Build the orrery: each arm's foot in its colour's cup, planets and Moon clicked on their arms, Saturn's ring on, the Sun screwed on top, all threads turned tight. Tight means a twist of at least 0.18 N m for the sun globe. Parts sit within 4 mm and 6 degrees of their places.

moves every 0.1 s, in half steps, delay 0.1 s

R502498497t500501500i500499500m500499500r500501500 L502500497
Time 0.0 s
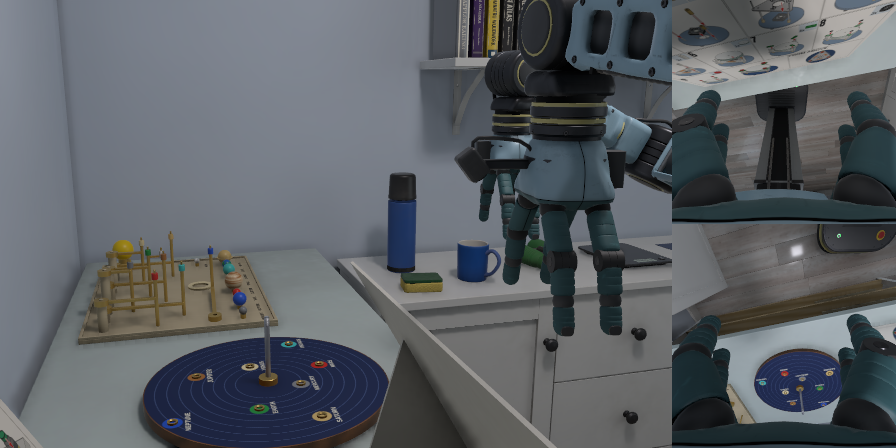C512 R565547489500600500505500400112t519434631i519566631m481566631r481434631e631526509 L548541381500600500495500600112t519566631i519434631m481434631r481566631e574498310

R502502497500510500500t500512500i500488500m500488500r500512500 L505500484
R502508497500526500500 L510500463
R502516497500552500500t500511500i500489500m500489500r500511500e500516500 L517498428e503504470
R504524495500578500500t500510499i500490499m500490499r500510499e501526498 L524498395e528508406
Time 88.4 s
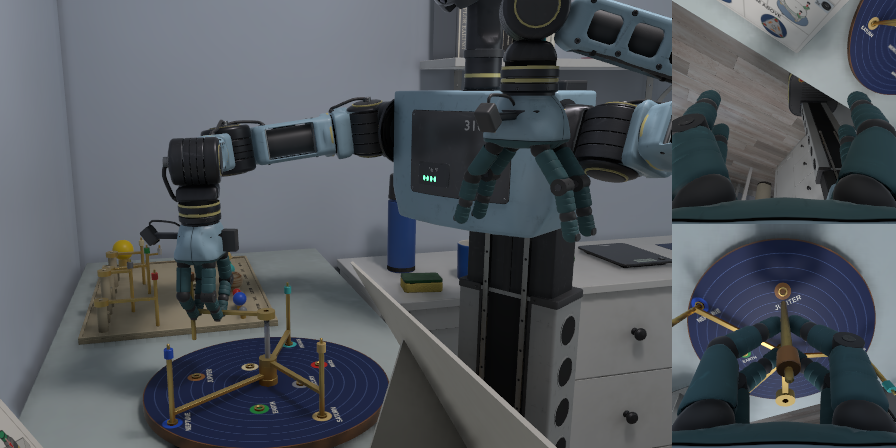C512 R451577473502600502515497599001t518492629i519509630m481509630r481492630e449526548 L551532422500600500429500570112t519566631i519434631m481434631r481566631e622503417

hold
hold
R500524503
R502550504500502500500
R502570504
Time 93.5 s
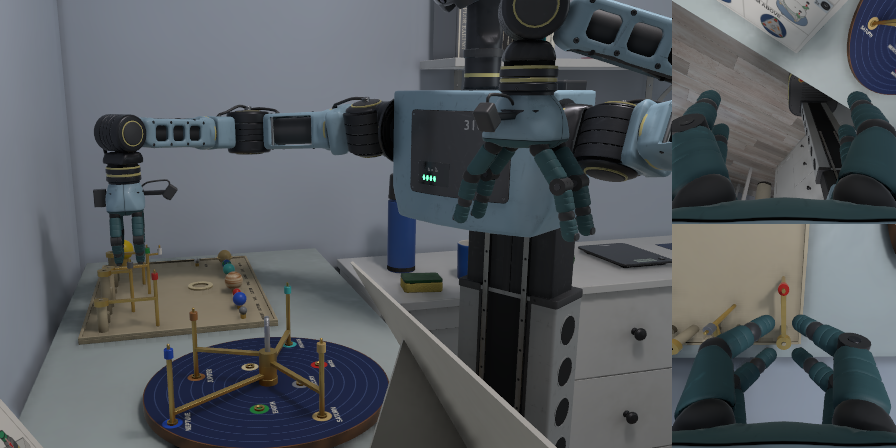C512 R404572531501600500526499404015t519484631i519515631m481516631r481484631e453520591 L551532422500600500429500570112t519566631i519434631m481434631r481566631e622503417

hold
R504500501
hold
R503504500
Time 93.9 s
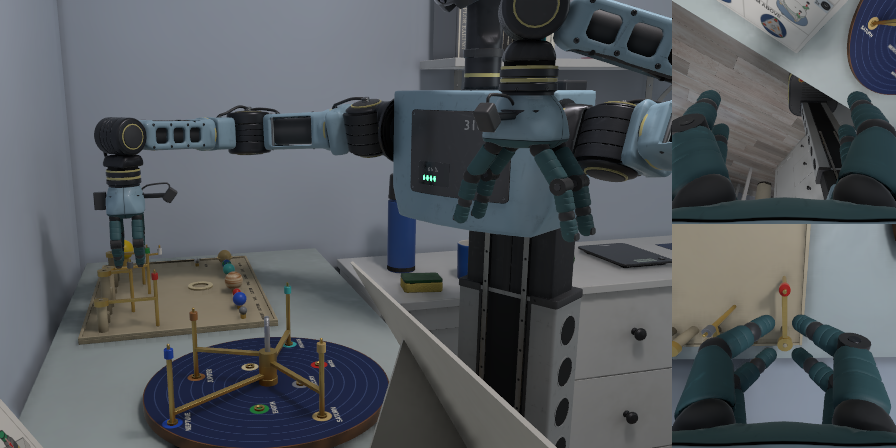C512 R404573532501600500526500403015t519484631i519515631m481516631r481484631e453520591 L551532422500600500429500571112t519566631i519434631m481434631r481566631e622503417

R503528500
R503556500
R503578502
R503584502
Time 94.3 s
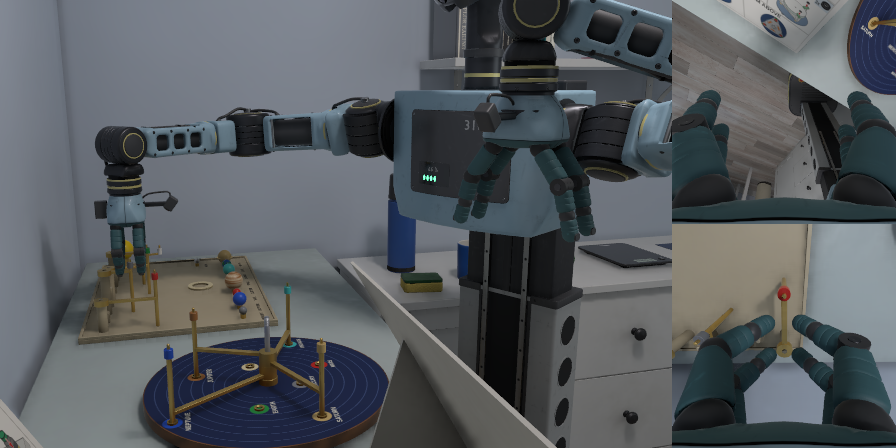C512 R404578531501600500526500403015t519484631i519515631m481516631r481484631e453521591 L551532422500600500429500571112t519566631i519434631m481434631r481566631e622503417

R503574502
R503556500
R503536500
R503520500
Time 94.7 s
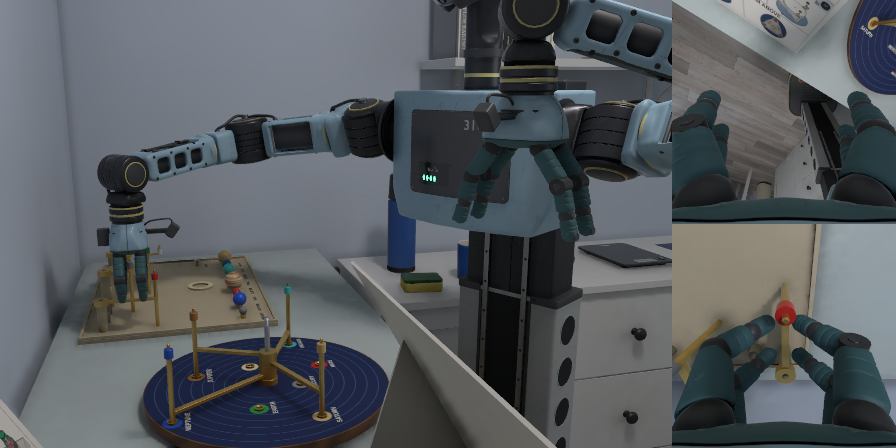C512 R404590532501600500526500403015t519484631i519515631m481516631r481484631e453524590 L551532422500600500429500571112t519566631i519434631m481434631r481566631e622503417

R502510501e496494495
Re498494496
hold
hold
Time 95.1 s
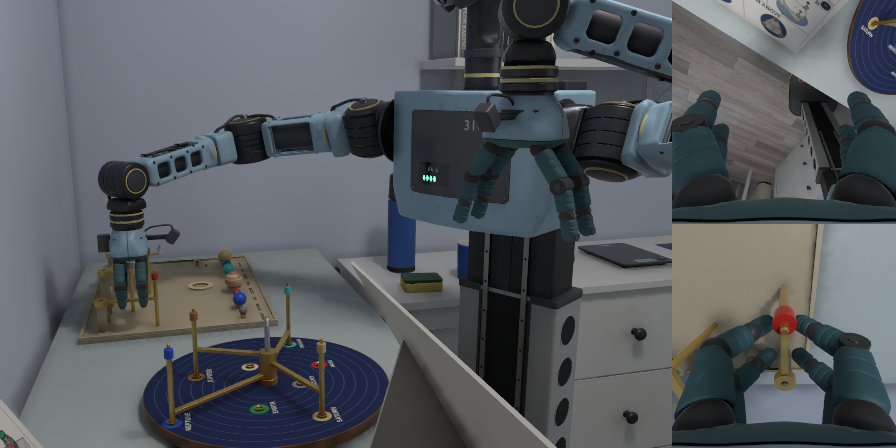C512 R404592531501600500526500403015t519484631i519515631m481516631r481484631e452524590 L551532422500600500429500571112t519566631i519434631m481434631r481566631e622503417

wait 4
R504498501
hold
hold
R503498500
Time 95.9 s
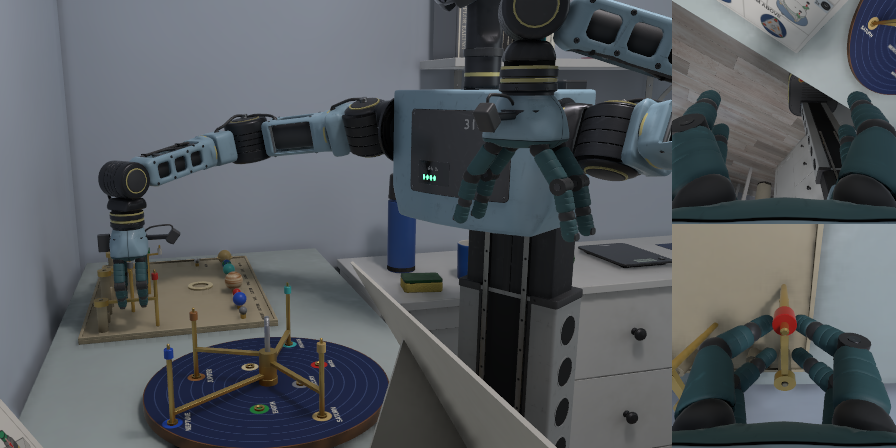C512 R404592531501600500526500403015t519484631i519515631m481516631r481484631e453524590 L551532422500600500429500570112t519566631i519434631m481434631r481566631e622503417

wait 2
Rt500505500i500495500m500495500r500505500
hold
Ri500495500r500505500
Rt500505500i500495500m500495500r500505500
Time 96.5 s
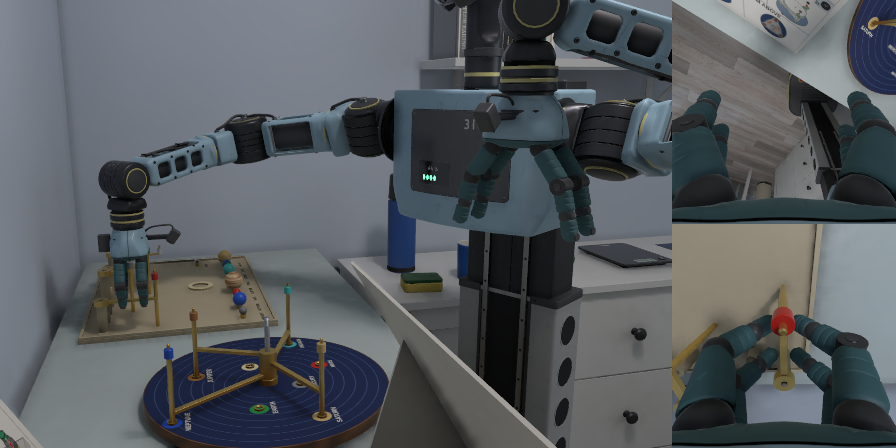C512 R405592531501600500526500403009t519488631i519513631m481513631r481487631e453524590 L551532422500600500429500571112t519566631i519434631m481434631r481566631e622503417

Rt500505500i500497500m500495500r500505500
Rt500505498i500491496m500492497r500508496
Rt500516491i500473484m500475485r500525485
Rt500525483i500460470m500462471r500538471
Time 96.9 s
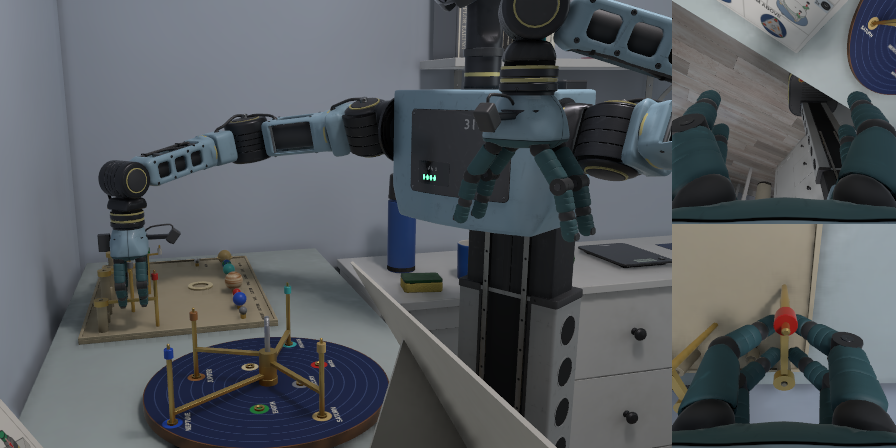C512 R405592531501600500526500403004t519490632i519511632m481511632r481490632e453524590 L551532422500600500429500571112t519566631i519434631m481434631r481566631e622503417

R502492501t500528481i500458465m500460466r500540466
R502478501t500526482r500540467
R507454498
R513424492
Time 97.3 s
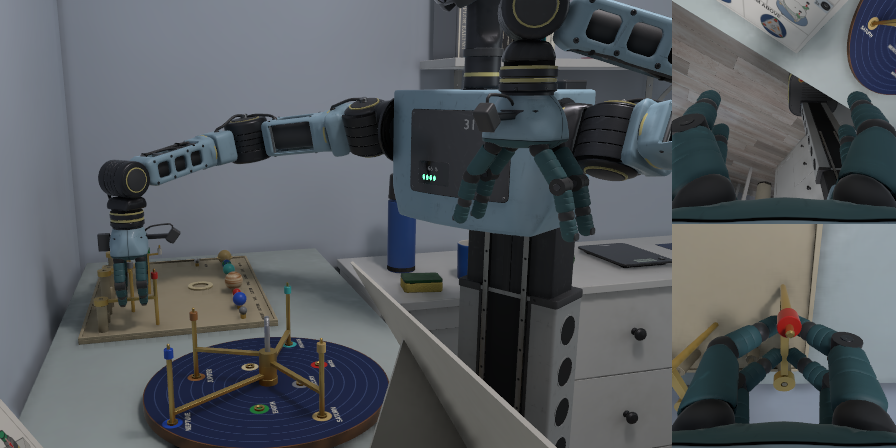C512 R404591531501600500526500403001t519492630i519509631m481509630r481492630e453524590 L551532422500600500429500571112t519566631i519434631m481434631r481566631e622503417

R534412481500496500500
R563420462500490500500
R593444442500484500500
R618468426500480500500
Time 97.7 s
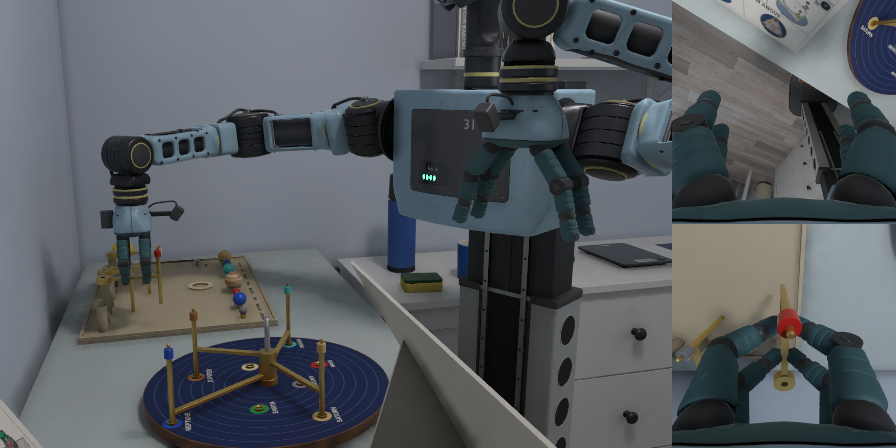C512 R409579529500600499528499404001t519492629i519509631m481509630r481492630e453521591 L551532422500600500429500571112t519566631i519434631m481434631r481566631e622503417

R634484415500478500500
R642492411500478500500
R644496411500478500500e481504446
R644496411501478498500
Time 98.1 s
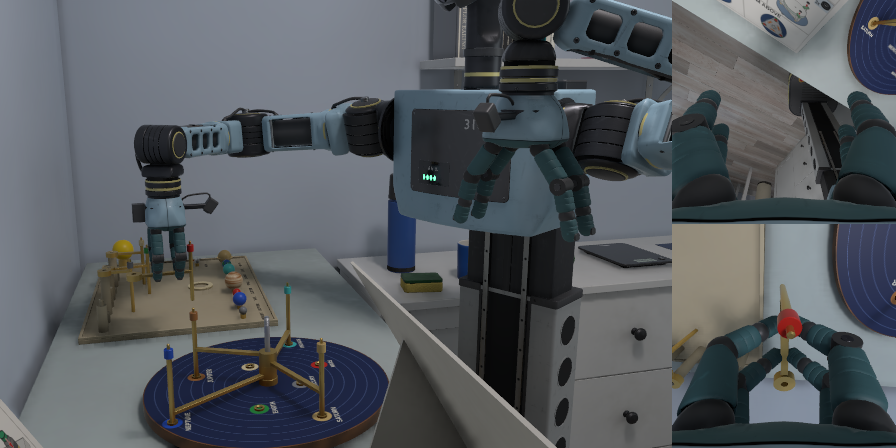C512 R428575516499600500539500408001t519492629i519509631m481509630r481492630e452522589 L551532422500600500429500570112t519566631i519434631m481434631r481566631e622503417

R644496411500478497500
R644496411500476497500
R644496411498476499500
R646496409498476499500
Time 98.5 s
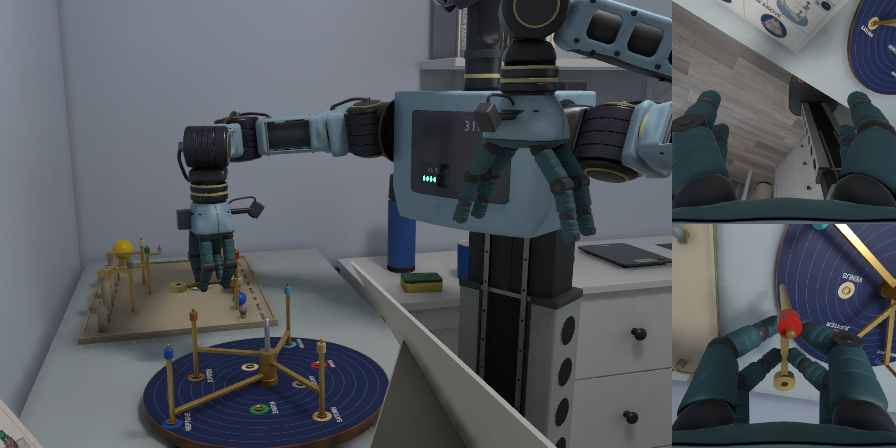C512 R450575501500600500550501413001t519492629i519509631m481509630r481492630e448523577 L551532422500600500429500570112t519566631i519434631m481434631r481566631e622504417

R642494414498478499500t500525484m500460466
R633494420498480499500
R613496432498482499500e513504392
R590498447498486499500
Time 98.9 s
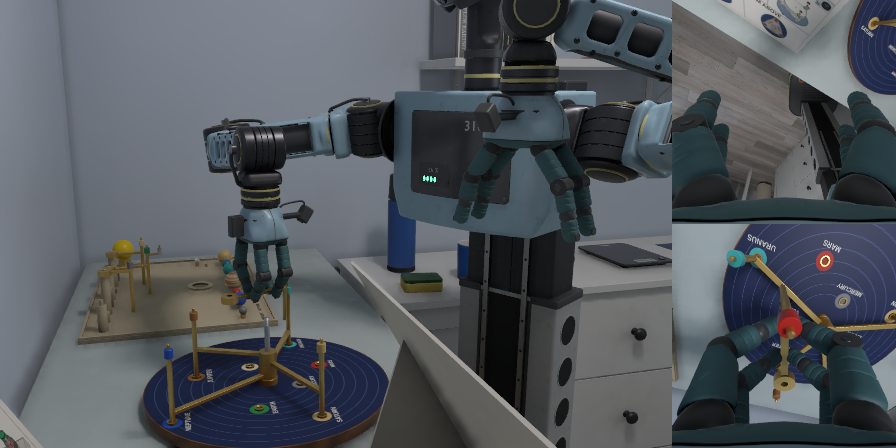C512 R473574486499600500560501420001t519492629i519509631m481509630r481492630e447526558 L551532422500600500429500571112t519566631i519434631m481434631r481566631e622504417

R560498467
R533498482
hold
hold
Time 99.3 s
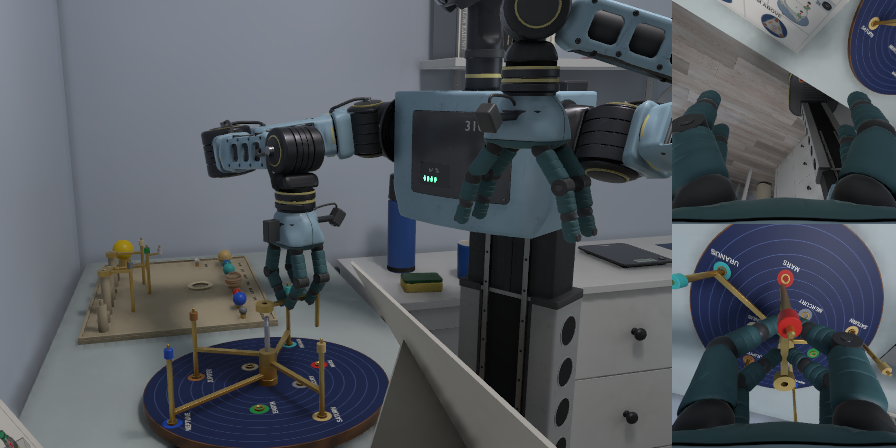C512 R484574479499600500565500424001t519492629i519509631m481509630r481492630e449526546 L551532422500600500429500571112t519566631i519434631m481434631r481566631e622504417

hold
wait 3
R499500504
hold
hold
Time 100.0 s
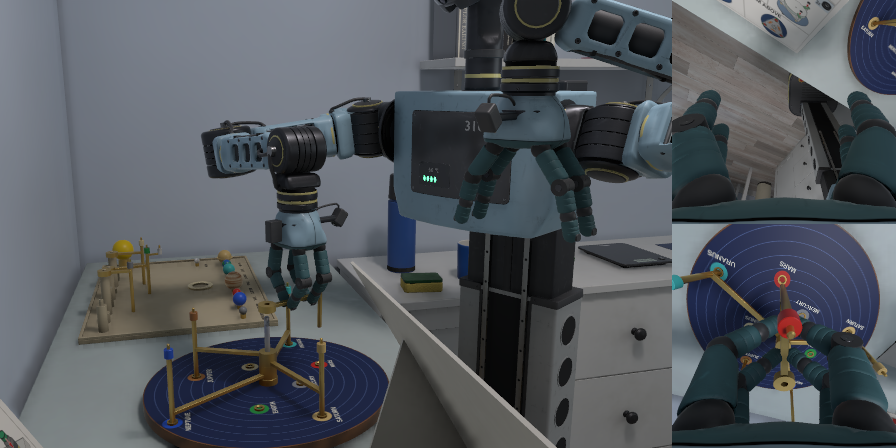C512 R485574478500600500565500424001t519492629i519509631m481509630r481492630e449526546 L551532422500600500429500570112t519566631i519434631m481434631r481566631e622504417

hold
hold
R500500503498498499500
R499502502
R498504503497498498500
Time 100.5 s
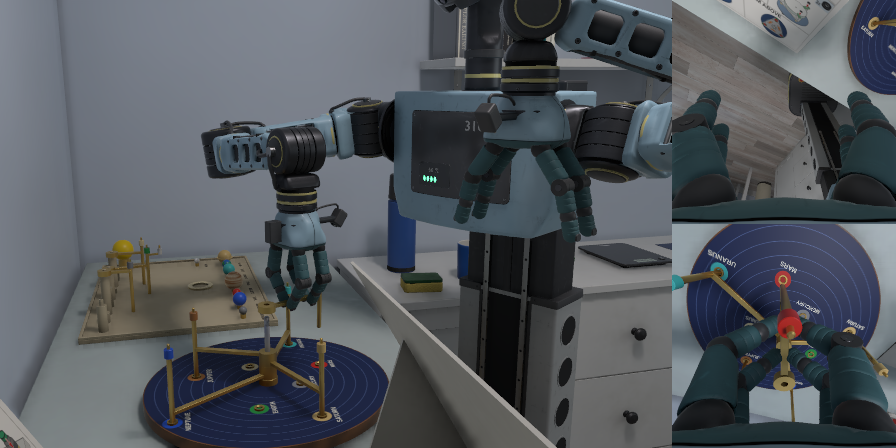C512 R485574479500600499565499424001t519492629i519509631m481509630r481492630e449526546 L551532422500600500429500570112t519566631i519434631m481434631r481566631e622504417

R499506504495498496500t500524485i500459464m500460465
R499506504
R499506504494498498500
R500504503
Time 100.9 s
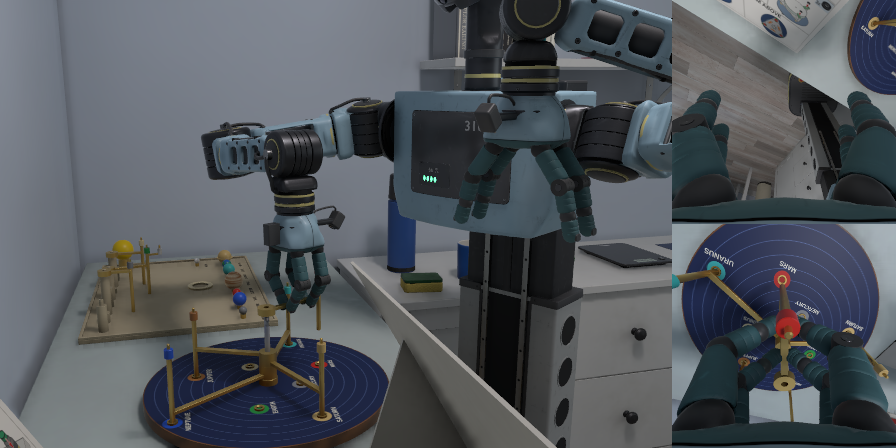C512 R484575479502600497566497425001t519492629i519509630m481509630r481492630e449527548 L551532422500600500429500571112t519566631i519434631m481434631r481566631e622504417

R500504503
R500508503
R500514503
R500530503
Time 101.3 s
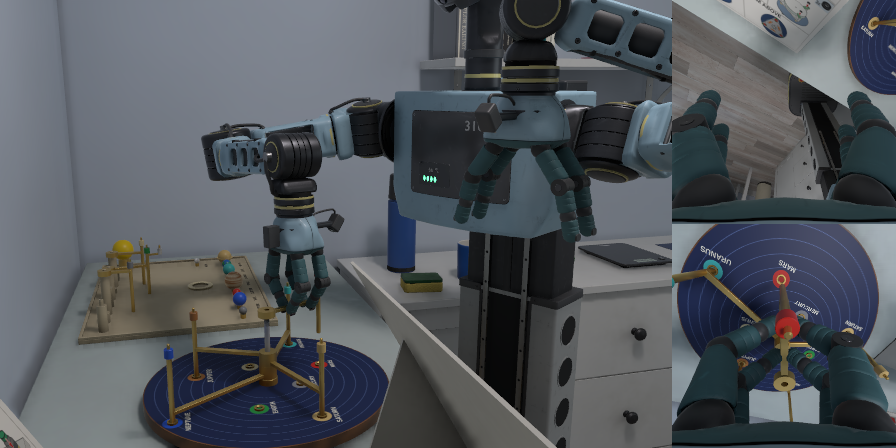C512 R484577479502600496566496425001t519492629i519509630m481509630r481492630e449527549 L551532422500600500429500570112t519566631i519434631m481434631r481566631e622504417

R500544503
R500554503
R500554503
R500544503
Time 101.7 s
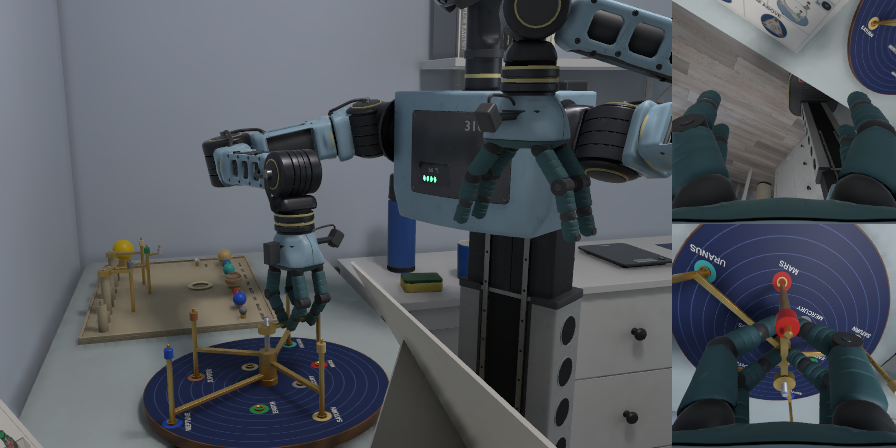C512 R484584479502600496566496425001t519492629i519509630m481509630r481492630e449530550 L551532422500600500429500570112t519566631i519434631m481434631r481566631e622504417

R502530501500500500500
R502520501
R500514503
R500508503
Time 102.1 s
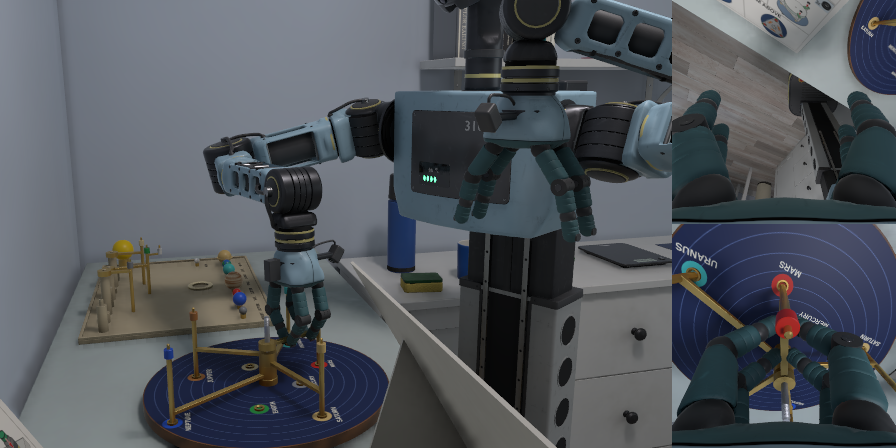C512 R484589479502600496566496425001t519492629i519509630m481509630r481492630e450533550 L551532422500600500429500571112t519566631i519434631m481434631r481566631e622504417

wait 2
Rt500519490i500467476m500467476r500532478
Rt500507497i500487494m500487494r500512494
Rt500499500i500501500m500501500r500499500
Rt500497500i500503500m500503500r500497500
Rt500497500i500503500m500503500r500497500
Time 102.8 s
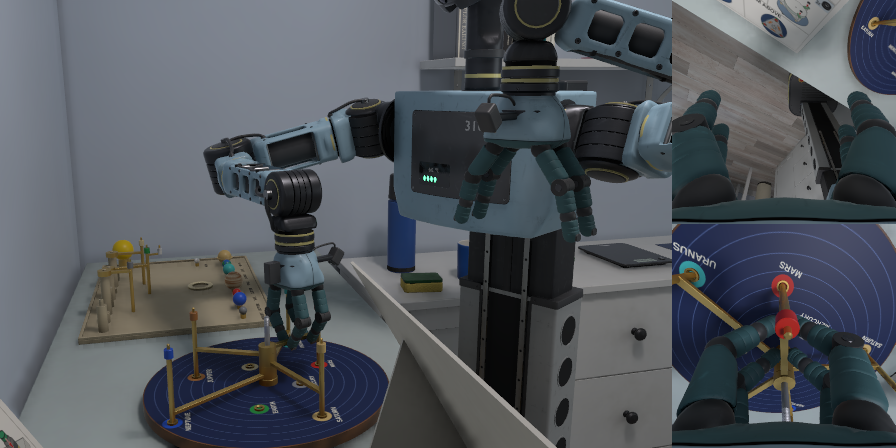C512 R484590479502600496566496425004t519490630i519511631m481510631r481490631e450533550 L551532422500600500429500570112t519566631i519434631m481434631r481566631e622504417

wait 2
Ri500501500
R500496503t500499500i500502500m500502500r500498500
R500478503t500498501i500503500m500503500r500497500
R500452503t500497501
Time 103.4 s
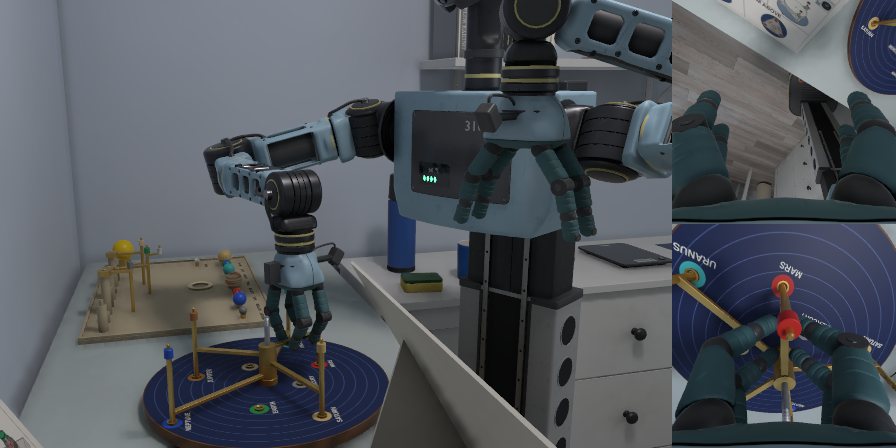C512 R484590479502600496566496425010t519487630i519514631m481513631r481487631e450533550 L551532422500600500429500571112t519566631i519434631m481434631r481566631e622504417

R496420505500504500500
R489400514500512500500
R467406538500536500500e486456539
R442428564500560500500e486462572
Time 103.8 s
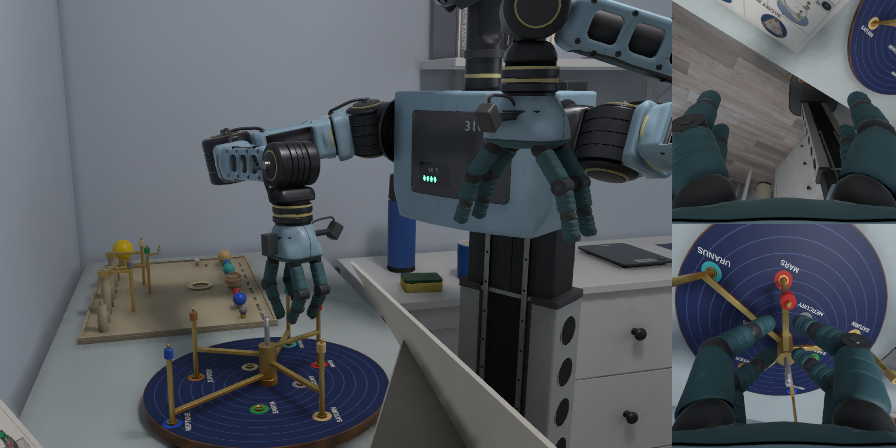C512 R483577480502600496563495423015t519485631i519516631m481515631r481485631e449529550 L551532422500600500429500571112t519566631i519434631m481434631r481566631e622504417

R416458592503586500500e488474613
R397482610503604500500e498482636
R389496622503616500500e510480647
R384502625503620500500
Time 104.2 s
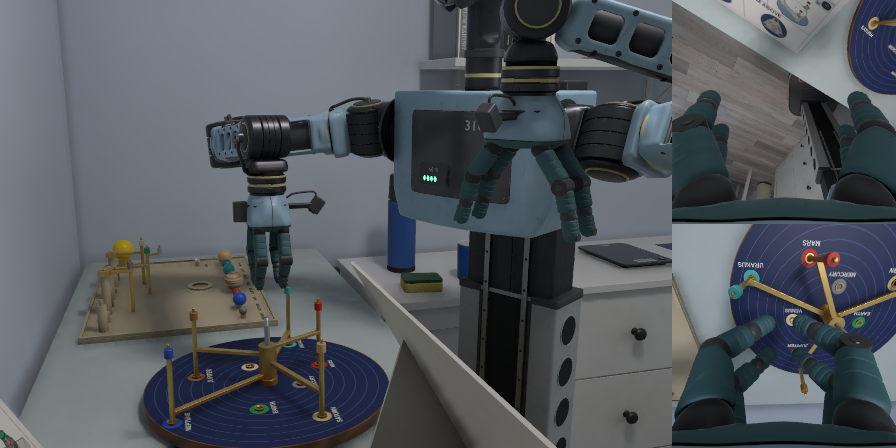C512 R470570494500600496522496402015t519485631i519516631m481515631r481484631e447524566 L551532422500600500429500571112t519566631i519434631m481434631r481566631e622503417

R385504626503622500500
R385504626503622500500
R385504626503622500500
R385504626503622500500
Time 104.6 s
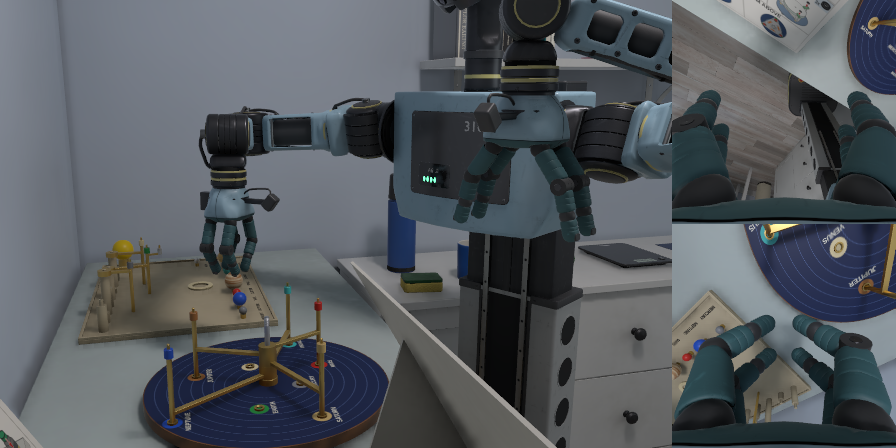C512 R451571514499600497456497410015t519485631i519516631m481515631r481484631e452521590 L551532422500600500429500570112t519566631i519434631m481434631r481566631e622504417

R384502625503622500500
R384502628503620500500
R382504627503620500500
R382504627503620500500
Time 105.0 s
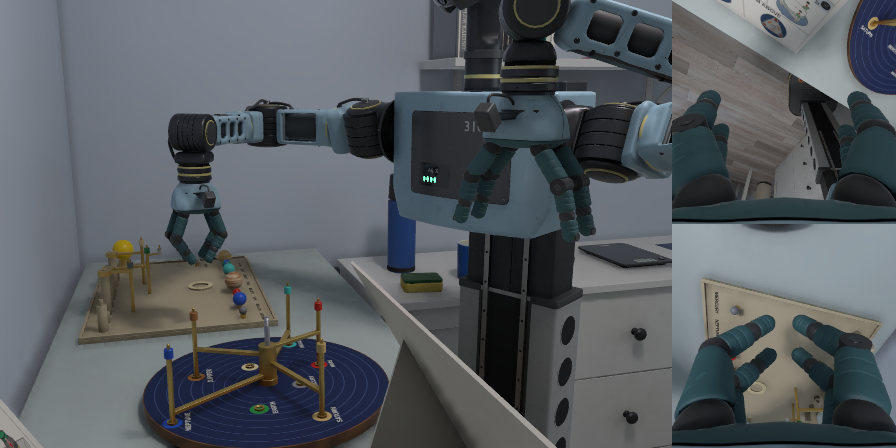C512 R433571534499600499409498458015t519485631i519516631m481515631r481484631e461517605 L551532422500600500429500570112t519566631i519434631m481434631r481566631e622504417

R385504626503622500500
R385502626502622501500
R385502626502622501500
R385502626502620501500
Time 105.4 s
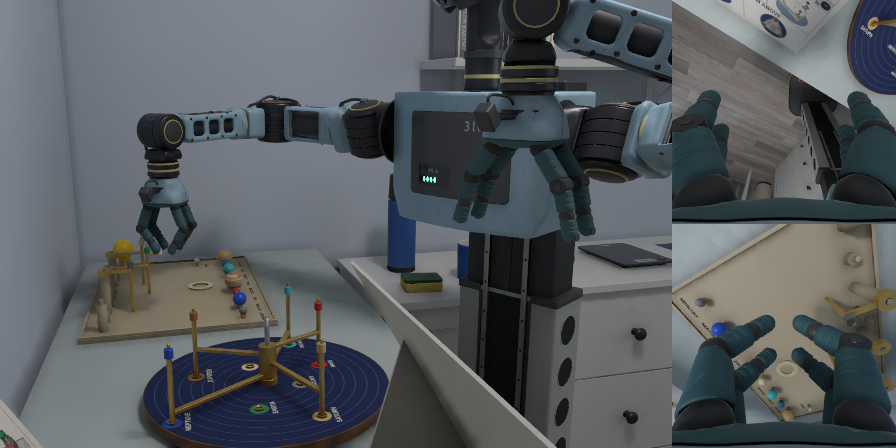C512 R414572554500600500403500524015t519485631i519516631m481515631r481484631e466515610 L551532422500600500429500570112t519566631i519434631m481434631r481566631e622504417

R391504618500612500500
R402504607502602501500
R422504587502584501500
R444502565502562501500
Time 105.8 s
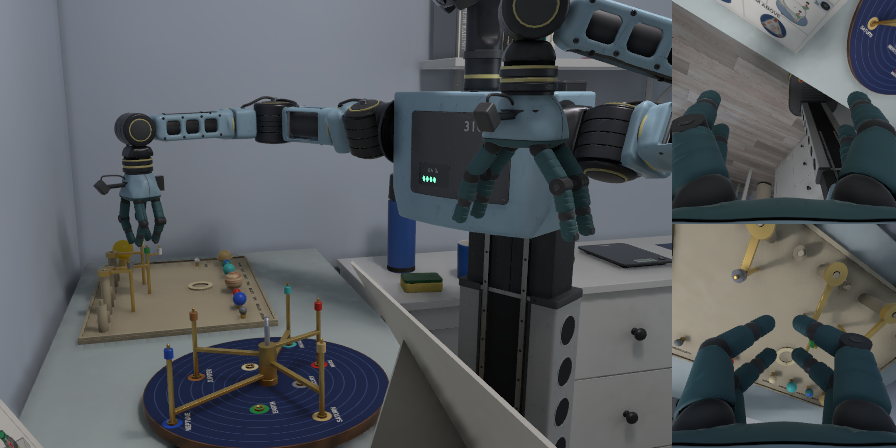C512 R397573573501600500435501576015t519485631i519516631m481515631r481484631e464516609 L550532422500600500429500571112t519566631i519434631m481434631r481566631e622504417

R467500540500538503500
hold
hold
R500498503502502501500
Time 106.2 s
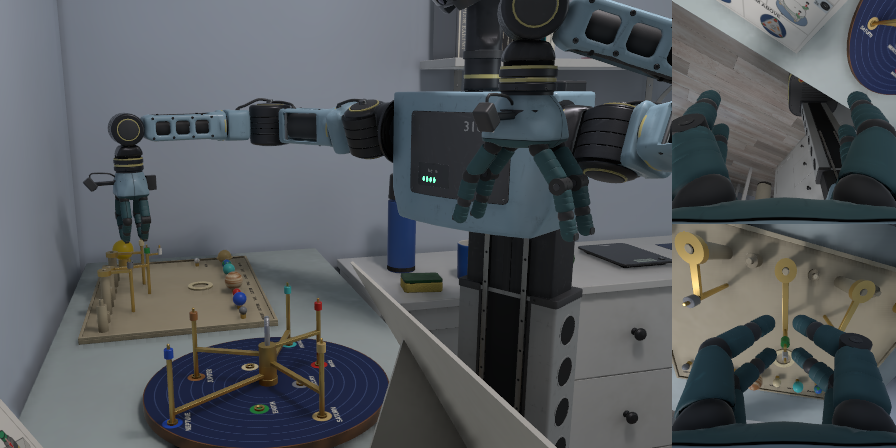C512 R391573579501600499452501588015t519485631i519516631m481515631r481484631e462517607 L550532422500600500429500571112t519566631i519434631m481434631r481566631e622504417

hold
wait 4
R504498498
hold
hold
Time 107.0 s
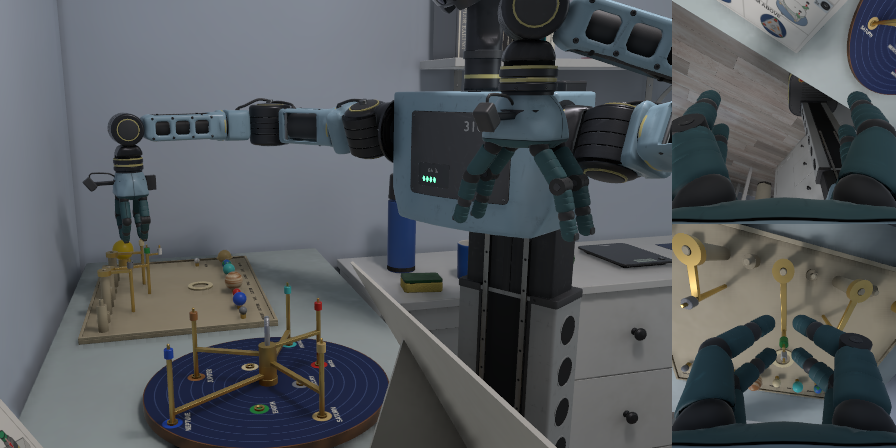C512 R391573580500600500453500588015t519485631i519516631m481515631r481484631e462517607 L551532422500600500429500571112t519566631i519434631m481434631r481566631e622504417

hold
R503522500
R503546500502500501500
R503566500
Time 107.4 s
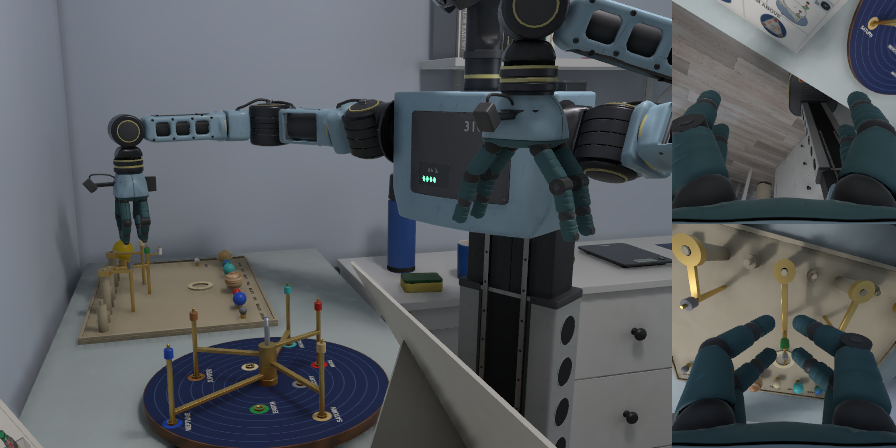C512 R391574579500600500453500588015t519485631i519516631m481515631r481484631e462517607 L551532422500600500429500571112t519566631i519434631m481434631r481566631e622504417

R502570501
R503562502
R504548501
R504532501
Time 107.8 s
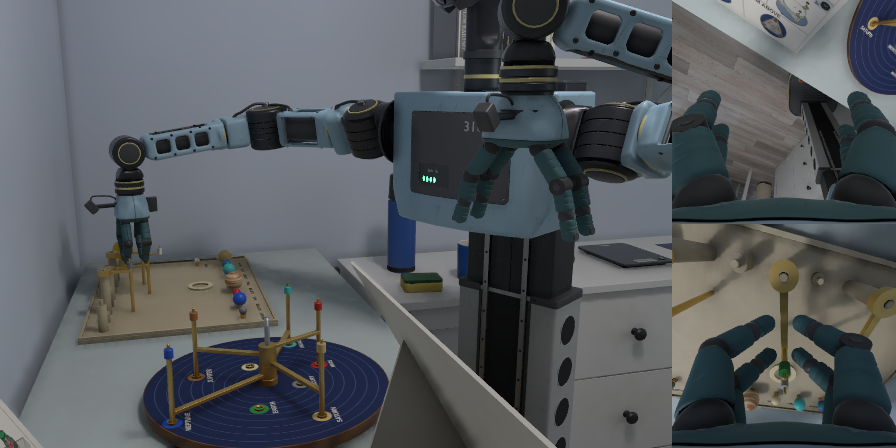C512 R391585579500600501453500588015t519485631i519516631m481515631r481484631e462518606 L550532422500600500429500570112t519566631i519434631m481434631r481566631e622504417

R503520500
hold
hold
hold
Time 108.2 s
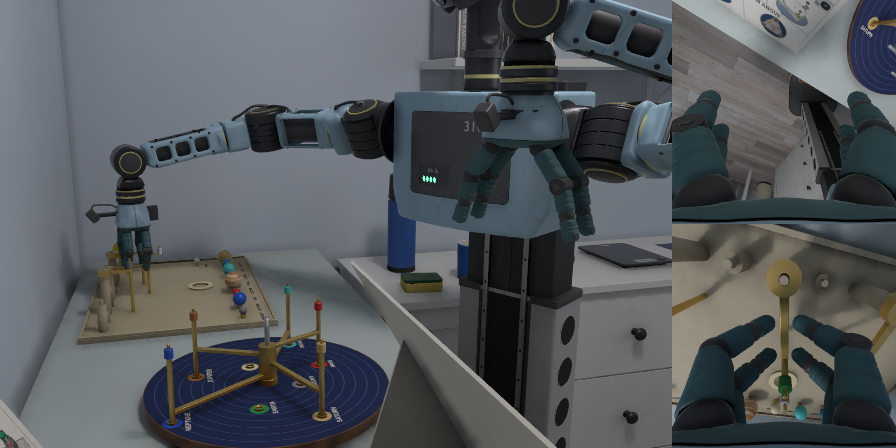C512 R391589579500600501453499588015t519485631i519516631m481515631r481484631e461519605 L551532422500600500429500570112t519566631i519434631m481434631r481566631e622504417

hold
Rt500504500i500496500m500496500r500504500
hold
Rt500504500i500496500m500496500
Rt500504500i500496500m500496500r500504500
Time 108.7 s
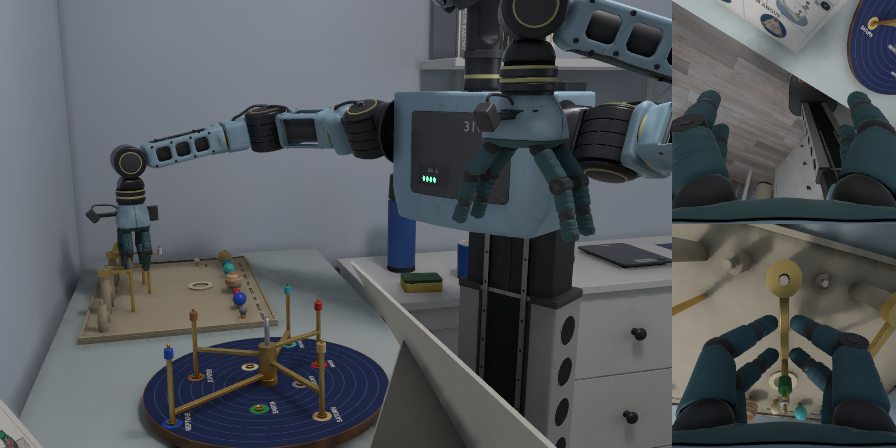C512 R391589579500600501453499588009t519488631i519513631m481513631r481487631e461519605 L551532422500600500429500571112t519566631i519434631m481434631r481566631e622504417

Rt500504500i500496500m500496500r500504500
Rt500502500i500496500m500496500r500504500
Rt500505498i500492497m500492497r500508497
Rt500517491i500475485m500475485r500524486
Rt500526483i500462471m500462471r500537472
Rt500528480i500460466m500460466r500540467
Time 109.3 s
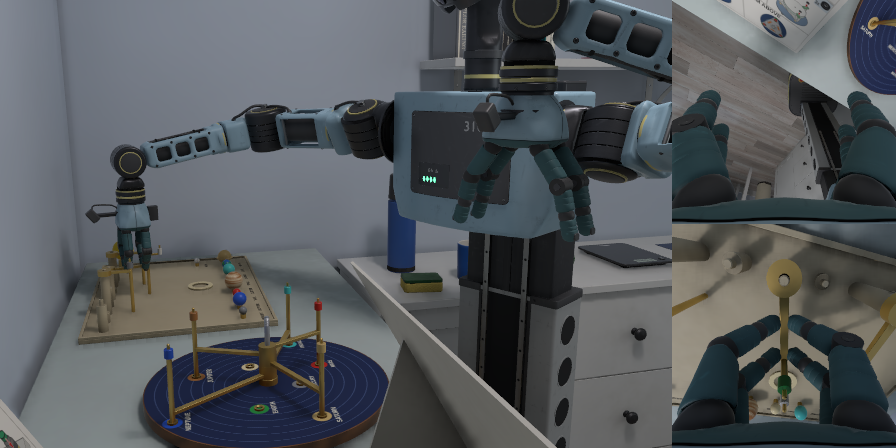C512 R391589579500600501453499588003t519491631i519510631m481510631r481490631e461519605 L551532422500600500429500571112t519566631i519434631m481434631r481566631e622504417

R503496500t500527482i500460468m500461468r500539468
R503484500
R503468500
R505436496500496500500
